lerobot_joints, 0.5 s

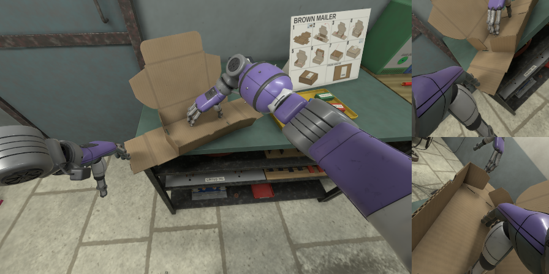R joints 90 13 -54 43 89 -79 -91, 608 -44 14, 14 6 -99, -27 96 2, 96, tips 15 -13 122, 21 106 124, 4 107 125, -13 107 122. L joints 79 78 -72 137 50 -64 54, 383 226 52, -13 0 -99, -97 21 13, 96, tips 15 12 123, 21 -106 124, 4 -106 126, -12 -106 121. Torso joints 433. Base. Head -5 51. Camera 159 -6 460, 63 -5 -78, -8 -100 0
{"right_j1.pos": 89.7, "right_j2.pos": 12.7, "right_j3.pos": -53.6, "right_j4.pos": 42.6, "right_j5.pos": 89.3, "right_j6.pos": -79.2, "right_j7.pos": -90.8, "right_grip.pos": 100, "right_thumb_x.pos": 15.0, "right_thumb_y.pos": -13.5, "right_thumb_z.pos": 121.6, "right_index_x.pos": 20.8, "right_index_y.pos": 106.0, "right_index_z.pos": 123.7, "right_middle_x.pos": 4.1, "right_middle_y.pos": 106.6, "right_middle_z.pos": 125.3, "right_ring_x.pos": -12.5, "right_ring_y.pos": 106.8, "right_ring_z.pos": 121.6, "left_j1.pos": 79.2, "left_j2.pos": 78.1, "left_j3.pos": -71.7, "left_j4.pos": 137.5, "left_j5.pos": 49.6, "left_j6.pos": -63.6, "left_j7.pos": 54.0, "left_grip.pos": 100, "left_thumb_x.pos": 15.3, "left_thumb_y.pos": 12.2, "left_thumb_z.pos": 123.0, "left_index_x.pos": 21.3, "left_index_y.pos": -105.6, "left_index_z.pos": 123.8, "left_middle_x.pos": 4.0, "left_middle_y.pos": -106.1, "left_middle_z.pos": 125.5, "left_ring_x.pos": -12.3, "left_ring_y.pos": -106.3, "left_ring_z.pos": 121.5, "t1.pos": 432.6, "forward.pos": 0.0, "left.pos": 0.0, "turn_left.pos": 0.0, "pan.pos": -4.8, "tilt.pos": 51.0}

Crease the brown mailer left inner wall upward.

{"right_j1.pos": 89.5, "right_j2.pos": 11.5, "right_j3.pos": -53.9, "right_j4.pos": 39.2, "right_j5.pos": 89.1, "right_j6.pos": -79.0, "right_j7.pos": -93.0, "right_grip.pos": 94, "right_thumb_x.pos": 12.8, "right_thumb_y.pos": -6.8, "right_thumb_z.pos": 122.9, "right_index_x.pos": 20.9, "right_index_y.pos": 106.8, "right_index_z.pos": 123.7, "right_middle_x.pos": 6.1, "right_middle_y.pos": 94.5, "right_middle_z.pos": 127.7, "right_ring_x.pos": -12.6, "right_ring_y.pos": 106.7, "right_ring_z.pos": 121.6, "left_j1.pos": 73.1, "left_j2.pos": 77.5, "left_j3.pos": -74.2, "left_j4.pos": 137.5, "left_j5.pos": 40.0, "left_j6.pos": -61.9, "left_j7.pos": 63.2, "left_grip.pos": 100, "left_thumb_x.pos": 15.3, "left_thumb_y.pos": 12.4, "left_thumb_z.pos": 123.3, "left_index_x.pos": 21.1, "left_index_y.pos": -105.9, "left_index_z.pos": 123.7, "left_middle_x.pos": 4.1, "left_middle_y.pos": -106.2, "left_middle_z.pos": 125.5, "left_ring_x.pos": -12.5, "left_ring_y.pos": -106.9, "left_ring_z.pos": 121.8, "t1.pos": 431.9, "forward.pos": 0.0, "left.pos": 0.1, "turn_left.pos": 0.0, "pan.pos": -4.8, "tilt.pos": 51.0}
